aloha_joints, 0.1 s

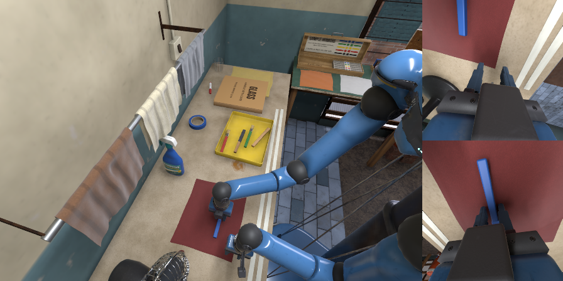R joints -30 26 70 0 -95 -58, 523 41 860, 0 0 -100, 100 -3 0, 27. L joints -5 -4 115 -1 -101 -87, 438 186 897, 17 0 -99, -98 3 -17, 40. Torso joints 736. Base. Camera 449 448 1845, 18 -64 -75, -97 -26 -1
[-0.091, -0.072, 2.015, -0.015, -1.770, -1.511, 0.43, -0.524, 0.452, 1.215, 0.002, -1.666, -1.015, 0.29, 0.736, 0.000, 0.000, 0.000]

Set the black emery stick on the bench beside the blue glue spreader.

[-0.091, -0.072, 2.015, -0.015, -1.770, -1.511, 0.43, -0.520, 0.449, 1.271, 0.002, -1.720, -1.018, 0.29, 0.736, 0.000, 0.000, 0.000]
